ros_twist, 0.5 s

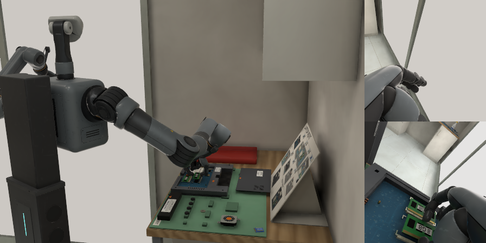R 508 -245 38, 0 1 -100, -33 94 1, 13, tips 17 26 108, 26 65 109, 6 45 63, -14 43 57. L 310 477 412, 75 -20 -63, 12 -90 43, 96, tips 17 13 122, 29 -106 123, 6 -107 125, -18 -107 121. Base. Camera -747 -1243 666, 74 63 -23, 65 -76 -3

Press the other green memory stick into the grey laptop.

right_twist: {linear: {x: -0.004, y: 0.002, z: -0.017}, angular: {x: -0.06, y: 0.07, z: -0.01}}
right_gripper: {position: 0.000}
right_thumb: {thumb_x: 0.000, thumb_y: 0.000, thumb_z: 0.000}
right_index: {index_x: 0.000, index_y: 0.000, index_z: 0.000}
right_middle: {middle_x: 0.000, middle_y: 0.000, middle_z: 0.000}
right_ring: {ring_x: 0.000, ring_y: 0.000, ring_z: 0.000}
left_twist: {linear: {x: 0.000, y: 0.000, z: 0.000}, angular: {x: 0.00, y: 0.00, z: 0.00}}
left_gripper: {position: 0.096}
left_thumb: {thumb_x: 0.000, thumb_y: 0.000, thumb_z: 0.000}
left_index: {index_x: 0.000, index_y: 0.000, index_z: 0.000}
left_middle: {middle_x: 0.000, middle_y: 0.000, middle_z: 0.000}
left_ring: {ring_x: 0.000, ring_y: 0.000, ring_z: 0.000}
cmd_vel: {linear: {x: 0.000, y: 0.000}, angular: {z: 0.000}}
